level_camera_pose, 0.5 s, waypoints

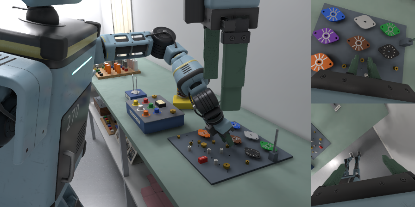R 78 106 326, 0 100 0, -2 0 -100, 110. L 248 510 859, 46 87 20, 39 0 -92, 25. Base. Camera 547, -2 37 93, 100 4 0
R519527331500600500498500400110 L562627465546587520539500408025 B500500500

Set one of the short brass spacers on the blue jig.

R519527332500600500498500400110 L562631465546587519539500408025
